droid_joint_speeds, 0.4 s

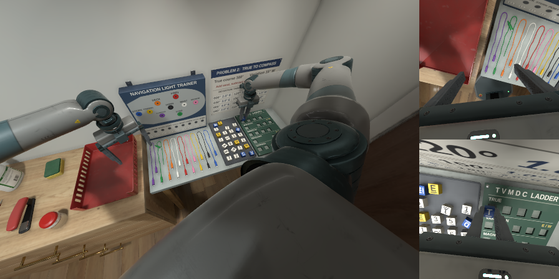R joints 59 80 -90 81 89 -59 26, 457 -681 59, 0 0 -100, -41 -91 0, 25. L joints 86 14 -95 98 -95 84 -95, 559 -22 223, 0 0 -100, 0 -100 0, 128. Torso joints 855. Base. Camera 109 -53 751, 43 -39 -81, -67 -74 0

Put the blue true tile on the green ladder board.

[-0.04, -0.01, -0.01, -0.02, 0.00, 0.05, 0.00, 1.00, 0.00, 0.00, 0.00, 0.00, 0.00, 0.00, 0.01, 0.00, 0.000, 0.000, 0.000, 0.000]
